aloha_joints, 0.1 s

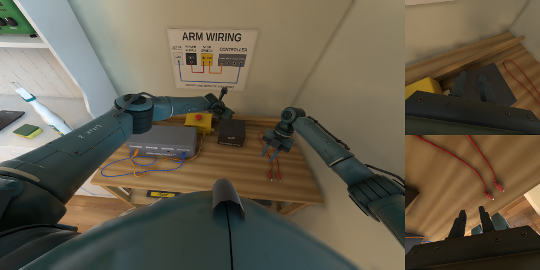R joints 47 32 -47 70 68 -103 59, 478 -236 85, -30 17 -94, -55 -83 2, 30. L joints 77 2 -105 44 -99 27 15, 686 -49 137, 56 -42 -72, -60 -80 0, 30. Torso joints 486. Base. Camera 107 10 611, 66 9 -75, 13 -99 0
[1.350, 0.027, -1.836, 0.767, -1.721, 0.467, 0.260, 0.27, 0.820, 0.550, -0.814, 1.219, 1.178, -1.800, 1.038, 0.27, 0.486, 0.000, 0.000, 0.000]

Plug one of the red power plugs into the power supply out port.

[1.350, 0.028, -1.837, 0.767, -1.721, 0.467, 0.260, 0.27, 0.838, 0.542, -0.854, 1.169, 1.184, -1.842, 0.871, 0.27, 0.486, 0.000, 0.000, 0.000]
